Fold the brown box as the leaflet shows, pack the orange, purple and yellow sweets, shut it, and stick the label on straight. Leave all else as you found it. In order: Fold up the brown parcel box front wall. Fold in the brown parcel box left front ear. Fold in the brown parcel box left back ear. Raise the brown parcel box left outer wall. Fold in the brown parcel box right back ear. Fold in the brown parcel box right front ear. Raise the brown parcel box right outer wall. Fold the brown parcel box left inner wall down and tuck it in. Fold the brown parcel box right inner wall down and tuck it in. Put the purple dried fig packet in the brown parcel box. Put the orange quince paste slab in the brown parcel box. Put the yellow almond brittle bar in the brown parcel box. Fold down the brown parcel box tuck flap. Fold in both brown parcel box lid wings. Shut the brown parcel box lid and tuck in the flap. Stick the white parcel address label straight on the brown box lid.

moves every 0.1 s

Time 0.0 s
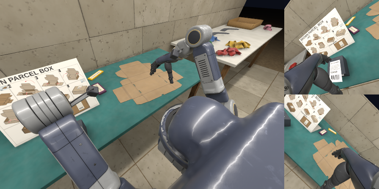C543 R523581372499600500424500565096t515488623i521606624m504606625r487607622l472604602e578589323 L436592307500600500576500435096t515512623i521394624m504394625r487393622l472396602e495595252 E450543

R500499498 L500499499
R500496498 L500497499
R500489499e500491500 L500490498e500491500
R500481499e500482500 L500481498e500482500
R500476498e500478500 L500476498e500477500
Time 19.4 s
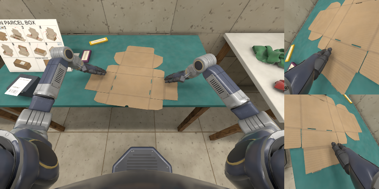C558 R555643350517596479441527576030t555604574i527644596m506654601r482645597l461621588e602601280 L422643364484596478445473421030t556396574i527356597m505346601r482355597l461381590e401603284 E500558

R524500478499497500500m500499502 L514500470499498500500l499496495
R526500480499498500500m499499502 L516500471
R526500482499498500500 L517501472499498500500m501502502l499496495
R526500484499498500500m498497503 L519500474
R526500485499498500500m499496504 L521500475498499500500
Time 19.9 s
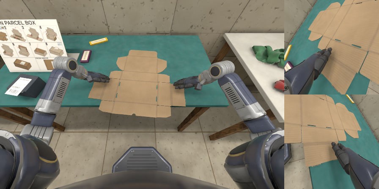C558 R569643341517596480437527573030t555604574i527644596m505654602r482645597l461621588e608603266 L431643350485596478448473419029t556396574i527356597m505347602r482355597l461380588e402611273 E500558

R525500486499498499500 L522500476498498500500m501502502
R521500486m499500500e507497484 L521500476499498500500m501502502
R513501487m499499500 L522501478499499500500
R505501488 L523501480499499500500m501502503
R500500492500499500500 L522500481m501501502e506506495
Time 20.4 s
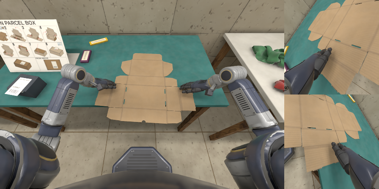C558 R576643334518596480436527572030t555604574i527644596m503653601r482645597l461621588e610603258 L443643338487596477451474417029t556396574i527356597m504347602r482355597l461380588e406617266 E500558

Rm501498502 L519500482499499500500e504505495
Rm501500501 L511501484e504504494
L503501487m502501501e503503493
Rm502500501 L500500492m504501501e502501497
Lm505501501
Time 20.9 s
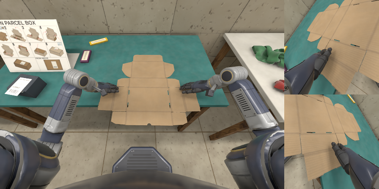C558 R576642334518596480436527572030t555604574i527644596m503653603r482645597l461621588e610603257 L447643332487596477452473416029t556396574i527356597m502347602r482355597l461380588e408620262 E500558

hold
Lm505501502
R499500500m503500500 Lm506501501
R501498502 L499498502
R502494505 L498494504
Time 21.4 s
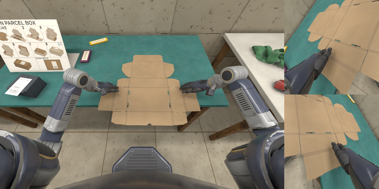C558 R576642335518596480436526572029t555604574i527644596m504652604r482645597l461621588e610603257 L447642333487596477452473416029t556396574i527356597m504348604r482355597l461379588e408620262 E500558

R502484506m502501498 L498484503499502500500
R502476505501500501500m500501498 L499476499500503499500
R502484509505499505500m499501499 L502482489501507496500m498496496
R502497515509498508500m498501500 L506494480502511493500m496496496
R502508520511498511500 L509504475503513492500
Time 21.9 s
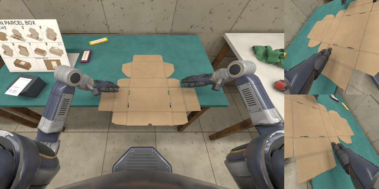C558 R577636340512598487433517572030t555604574i527644596m505654601r482645597l461621588e610602259 L448635329490597479442477421028t556396574i527356597m506349605r482355597l461379588e407619262 E500558

R502513522512498512500 L510508474504514491500m498496495
R502516523513498512500m500501499 L510509473503515490500e519515467
R501516523513498512500m500501498 L510510473503515490500e522513469
R501516523513498512500 L509510473503514491500m500501500
R501516523513498512500 L509510473503514491500
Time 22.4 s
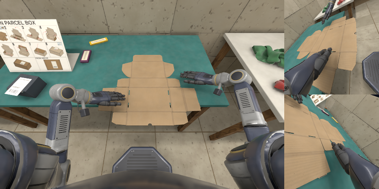C558 R577645356486598512430482569029t555604574i527644596m504653603r482645597l461621588e603611258 L454640314504599487419496441030t556396574i527356597m504346601r482355597l461379588e420627244 E500558

R501516522513498512500m500501498 L510510474503515490500m500501501e530508476
R501516522512498511500m500501498 L510509476503515491500e491493474
R500514518510499509500m500502497 L508508477503514492500m500500501e445474473
R498511514508499507500 L506509477502512493500e434465477
R497510513507499506500m500503496 L505509479501510493500e448466485
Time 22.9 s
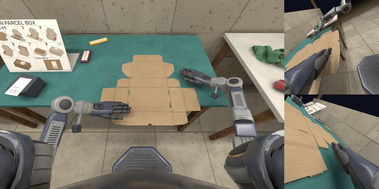C558 R577652366469591528434458562029t555604574i527644596m504651606r482645597l461621588e596615263 L460645303516598491408511463030t556396574i527356597m504346602r482355597l461379588e410620230 E500558

R496513513506499506500 L506511482501509493500e462470490
R495515513505500505500 L506514484501508494500m500500499e472476494
R495513511504500504500 L503516490501505496500e481483498
R496509508503500503500 L500516496m500500499e486488502
R498504503 L499516499l500501500e487489505
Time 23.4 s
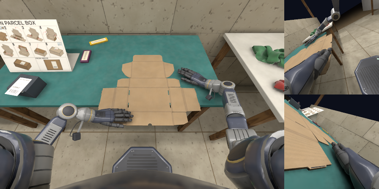C558 R574659373461585535438447558028t555604574i527644596m504651606r482645597l461621588e593615270 L462653297523597490406520474029t556396574i527356597m504346601r482355597l460379588e395609227 E500558

R499501500501501500500 L499515499m500500501e488490506
L500512499m500501501r500501501e491493506
R499499500 L499510499m500501501l499498498e494495505
R494499504 L500506499r500500501l499497496
R488499509 Ll499497495
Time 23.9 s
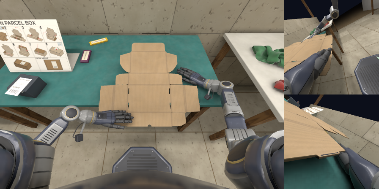C558 R572659375461585536438447558028t555604574i527644596m504651606r482645597l461621588e592615271 L462658297524597491406520474029t556396574i527356597m504347602r482355597l461378586e391605230 E500558

R482499513
R480499515 Ll499499497
R478499516 Lr500502502l499499497
R479499516 Ll499499496
R482499513 Lr500502501
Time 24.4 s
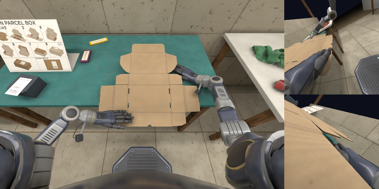C558 R561659383461585536438447558028t555604574i527644596m504651606r482645597l461621588e589614278 L463658297524597491406521474029t556396574i527356597m504347602r483355598l461377585e392605229 E500558

R487499510e498495510 L499499499r500499499
R493499505 L499495499r500501500l499500498e495495504
L500490500r499501501l500500502e491492506
L501486502l500501503e493494508
L503483506500501499500l501502504e496498510
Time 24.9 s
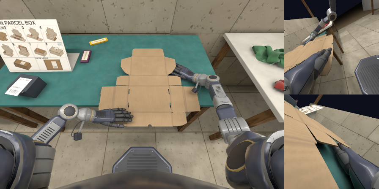C558 R559659385461585536438447558028t555604574i527644596m504651606r482645597l461621588e588613280 L462653298523597490406520474029t556396574i527356597m504347602r482355597l460377584e389603231 E500558

L507487515500502497500l500501502e500505520
Ri500500501 L512493526500503496500e504512531
L516498537501503494500e508515541
L518501542501504493500
L516503540501504494500
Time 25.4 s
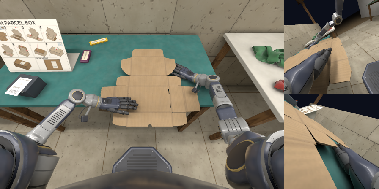C558 R559659385461585536438447558028t555604574i527643597m504651606r482645597l461621588e588613280 L470651315532594489407530480029t556396574i527356597m504347602r482355597l460377585e392608249 E500558

L513505533501503495500
Ri501501499 L508511520
Ri501500499 L503516509501500499500
Ri500501499 L500518503
Ri500501498 L499516501l500499499e504503501
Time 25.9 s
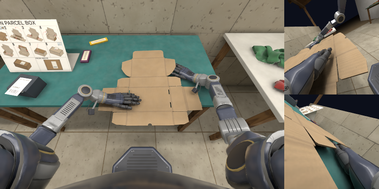C558 R559659385461585536438447558028t555604574i527643598m504651606r482645597l461621588e588613280 L474657323536593489408534482030t556396574i527356597m505346601r483354595l460377585e397612259 E500558

Ri500501498 L499515500e502502502
Ri500497502 L499513499l499500500e502501502
Ri500501497 L500510499i500499499m499502503r499503504l498502502e501500503
Ri500500498 Lr499505507l498503503
Ri500504495 Li500500499m498503504r498506508l498504504
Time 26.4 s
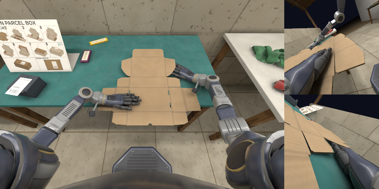C558 R559659385462585536438447558027t555603575i526640601m504651606r482645597l461621587e588613280 L474660324539592491409537483032t556396574i527355595m505343598r483351592l461373580e399614258 E500558

Rt500501499i500503496 Li500501500m498505506r498506507
R500496499500499500500 Lm498505506r498508509l498507507
R500486499501497499500t500501498 Li500501502m498506507r498508509l498507508
R501475499503495496500 Lm498506507l498507508
R504466499505492492500t501501498 Lm498506507r497508509l498508509
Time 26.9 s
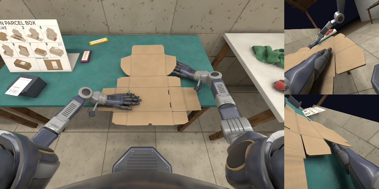C558 R559652385464586537432449553027t555603575i526641601m504651606r482645597l461622587e590612280 L474659324540591492409538483031t556396574i527356596m505344599r483352594l461375582e399614258 E500558

R507461498507490490500 L498508498i500501500m498507508r497509510
R508460495509488490500 Ll498507508
R507462491509488490500l500500499e518486499 Lm498507508r498510511l498506506
R506463489509488490500t501501497 Lm498507508l498506507
R505466487509487490500 Lr498510510l498507507
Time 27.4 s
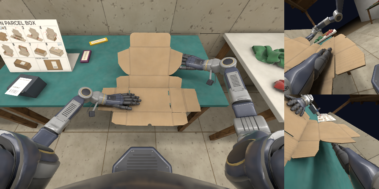C558 R563632382473585545414458527027t555604575i526641601m504651606r482645597l461620589e598606280 L474659324540591492409538484030t556396574i527357596m504346602r482354596l460376584e399614258 E500558

R503469484509487490500t501501497l500500499 Li500500501m498507507r498510510l498507507
R503472482510487491500 Lm498506506r498510510l498507507
R502475481510487492500 Lm498506506r498510510l498507507
R501477480510487492500l499504495 Lr498510510
R499481479510487492500t501500499e509495491
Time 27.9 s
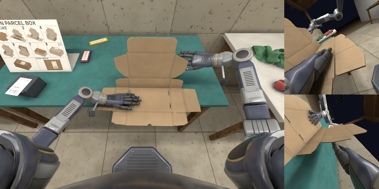C558 R565619374475581554405470501026t554605573i526641601m504651606r482645597l461618591e603603276 L474659324540591492409538484029t556396574i527357597m504347602r482355597l459377584e399614258 E500558

R498484478510487492500t501500500e509496490 Ll499507507
R498487477510487493500 Lr498510511
R498491476508489494500
R498499475500495495500t503499500 Lr499511511
R497506475492502496500
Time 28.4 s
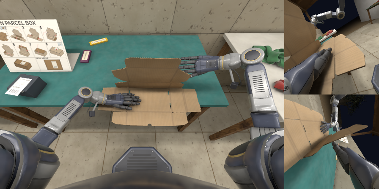C558 R564614360476577559403484481026t555605574i526641601m504651606r482645597l461620589e607603269 L474659324540591492409539484029t556396574i527357597m504347602r482355597l459377585e399614258 E500558

R497511474487507497500t503499500 Lr499512511l499507508
R497513474485510497500t504499500e504501483 Lr498510510
R497513475485511497500 Lr499511510l500507507
R497513476485511497500t502499500 Lm499505505l500510509
R496513479485510498500t503499500
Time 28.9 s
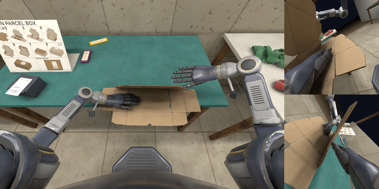C558 R563622346489592538401487503027t557604574i526641601m504651606r482645597l461620589e608605261 L474659325540591493409539484029t556396574i527357597m504348603r482355597l460378586e399614259 E500558

R494513483485510498500t501500500 Ll499506506
R492514487485511498500 Lm499504504r499510510l500506506
R492515490485511498500t501500500
R491514491485511498500e502497504 Lm499504504
R491514491485511498500
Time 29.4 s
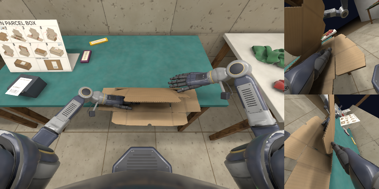C558 R560630338498599512404495527028t558603574i526641601m504651606r482645597l461620588e608605260 L474659325540591493409538484029t556396574i527357597m505347602r483355597l460377585e399614259 E500558

R491514491485511498500t502499500
R491514491485511498500t501500500 Ll499507506
R490512491486511498500
R490511490486511497500t499500500
R491509491488509497500t498500501 Ll499508507
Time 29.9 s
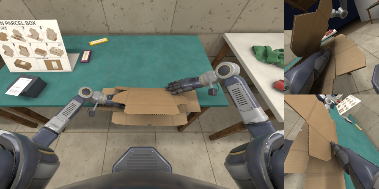C558 R556636333500599486411506544029t560602574i526641600m504651606r482645597l461620588e607605263 L474659325540591493409538484029t556396574i527357597m505347602r482355597l460377585e399614259 E500558

R491507493492506498500t495501500 Lr498511511l499506506
R492505496495503498500t493503499i501501498 Lm498504505
R493504498498501497500t495503498i501501498
Rt501500500i503500498l499502497
Ri503497503 Lm498504504l500506507
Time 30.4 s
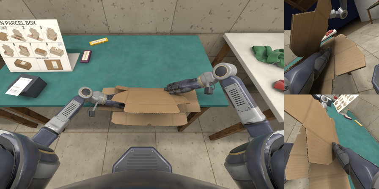C558 R554637331499598479414510550028t554605573i525644597m504651606r482645597l461621588e607605264 L474659325540591492409539484029t556396574i527357597m504347602r482355597l460377585e399614258 E500558

R500501499500498498500t502499501i504500498
R502499501503495498500t500499501i504500498 Ll500508508
R505497504507492499500t501499501i504500497 Ll500507507
R508494507511490500500t500499501i504500496 Lm499503504
R509491509513489500500t499500501i503499499e505496496 Ll500507507
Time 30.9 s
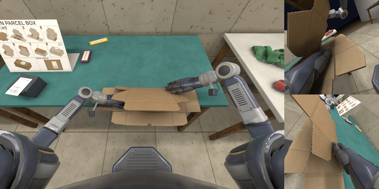C558 R556636333500599488410505544027t554605574i528643596m504651606r482645597l460620588e607605263 L474659325540591493409539484029t556396574i527357597m504347602r482355597l460377585e399614258 E500558

R509488510515488501500t500499501i499500500 Lr498512511
R509487511515488501500i498502500
R507486511515488502500t501499501i498500501 Lm498504504
R506486512515488502500t502499501i499500502
R506486512515489502500t503499501i499499501
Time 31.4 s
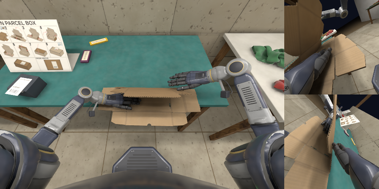C558 R560628341496598518402492520028t553604575i527644596m504651606r482645597l460620588e608604262 L474659325540591493409539484029t556396574i527357597m504347603r482355597l460377585e399614258 E500558

R507486511515490502500 Lm499502502
R507486512515489502500t502500500
R506488514514490501500t503499500i500499500
R505493517511493501500t503499499i500499500
R503501520t504499499i501503496e501495511
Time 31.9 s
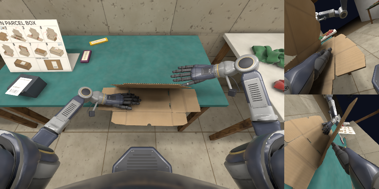C558 R563622349488591539401486502027t555604575i526639602m504651606r482645597l460620588e607605263 L474659325540591493409539484029t556396574i527357597m504347602r482355597l460377585e399614258 E500558

R500512527498503500500t503499499e500492520
R500520530492508500500e498492524 Lr498511512
R510517523490512501500
R523509511490514502500i500499500 L497506497496499506500
R535500499491515503500i500503496 L497490493498498509500m498502502r498511511
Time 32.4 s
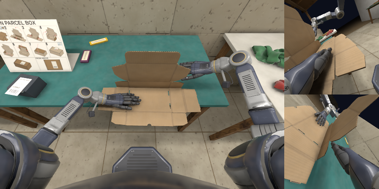C558 R570629360492596527404486522027t558603574i526639602m504651605r482645597l460621588e608601271 L474658324539592493409537483029t556396574i527357597m504348603r482356599l460379587e399614257 E500558

R538495490490514503500t498501500 L496473489499496511500r498511511
R528491480488511502500 L496462486501495510500m500499499r500509508l500504504e478479494
R514488472487508500500 L496461487502496508500m501498498r501500499l500495496
R502489471487505499500i500499500e509491490 L498476492r502493493l500494494
R496492476489503499500i500503496e507492494 L499492497500499501500m501499499r502492492
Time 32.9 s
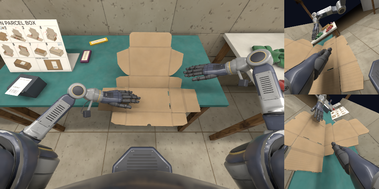C558 R580624348493600506409491540026t556604574i526639602m504651605r482645597l460621588e612597265 L472643319527596498406526478029t556396574i527357597m504347603r482362604l460379588e390606255 E500558

R496496487 Lr501492492l500496495
Lr500495495l500498497
hold
Ri501503496 Ll500498498
Ri500499500 Ll500498497
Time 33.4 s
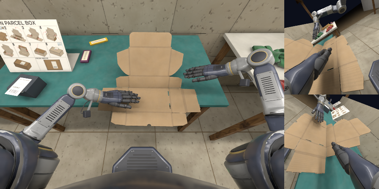C558 R579624346493600503409493541027t556604574i526641600m504651605r482645597l460621588e613597264 L472643319527596498406526478029t556396574i527357597m504347602r482355598l461378587e390606254 E500558

Ri501503496
hold
L499501499
R499500499
Ri500499500 Ll499498497
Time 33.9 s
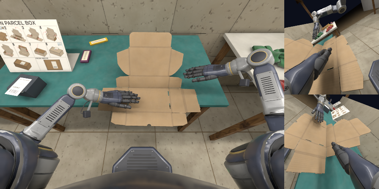C558 R579624346493600503409493541027t556604574i527641600m504651605r482645597l460621588e613597264 L472643319527596498406526478029t556396574i527357597m504347602r482355598l461379588e390606254 E500558

Ri500503497
Rm500501498l500503497
Rt504497502i500502498
Rt519479513i498491508m500492506r500497503
Rt520450532i496480518m500483512r502488511l502497504
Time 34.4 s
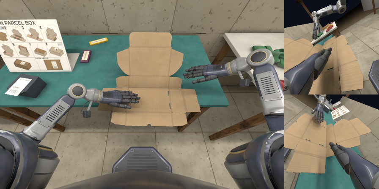C558 R579624346493600503409493541032t567594581i525637604m504645612r483644599l460623585e613597264 L472643319527596498406526478029t556396574i527357597m504347602r482355598l461379588e390606254 E500558

Rt498422544i495471521m500470515r503480516l505493508
Rt453408539m500469511r504474518l509486514
Rt442428521i498482509m500475505r503474514l509485513
Rt459459504i499491504
Rt480482497r501489504l503494504
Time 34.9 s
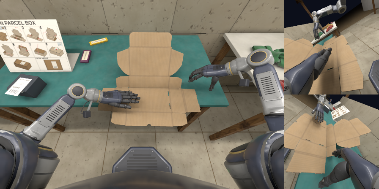C558 R579624346493600503409493541096t524494625i521608623m504608625r487611620l470606601e613597264 L472643319527596498406526478029t556396574i527357597m504347602r482355598l461379588e390606254 E500558

Rt491493498i500498501
Rt494497499 B498499500
B489496500
L500499499 B475491499
R501498496500500500500 B461486499
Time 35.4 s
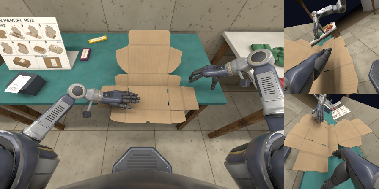C559 R579624344494600503409493541096t515488623i521606624m504607625r487607622l472602604e613597263 L472643318527596497406526478029t556396574i527357597m504347602r482355598l460379588e390606253 E500558

R502497494 B454484499
B453484499
B460486499
B473490499
hold
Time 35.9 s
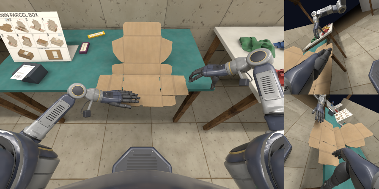C558 R579624347493600503409493541096t515488623i521606624m504607625r487607622l472602604e612597266 L471643320527596498406526478029t556396574i527357597m504347602r482355598l460379588e390606256 E500558

hold
hold
L499500500500500500500
hold
hold
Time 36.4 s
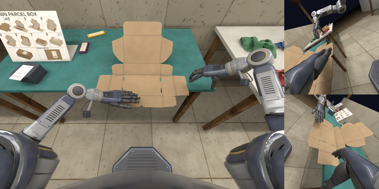C558 R579624346494600503409493541096t515488623i521606624m504607625r487607622l472602604e613596264 L472643319527596498406526478029t556396574i527357597m504347602r482355598l460379588e390606254 E500558

hold
hold
hold
hold
R488497502501498499500 L495502489501498502500
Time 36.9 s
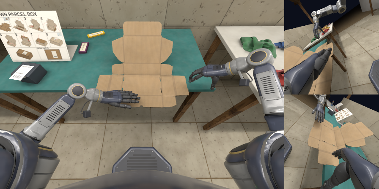C558 R579624346494600503409493541096t515488623i521606624m504607625r487607622l472602604e613596264 L471643319526596498406525478029t556396574i527357597m504347602r482355598l460379588e390606254 E500558

R475495505501496499500 L489504479502495503500
R463494508501494499500 L484506470504493504500
R457493511502492498500e494494525 L484509466504493506500e491484453
R454492512502491498500e493491529 L491517468502494506500e485475469
R453492512502492498500e490492530 L498525474501496504500e484475486
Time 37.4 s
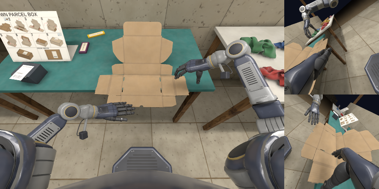C558 R557621352496600505404495528096t515488623i521606624m504607625r487607622l472602604e610594276 L465650304517598506407518468029t556396574i527357597m504347602r482355598l460379587e386600234 E500558

R454493512502492498500e487493531 L504531484500497502500e488483502
R454492512502492498500e485491531 L507534494500497500500e492491515
R454492511502492499500e483490532 L508530502500497499500e496499519
R454493511502492499500e480489532 L506523506501497498500e502506514
R454493511503491499500e477489532 L504512505e503507506
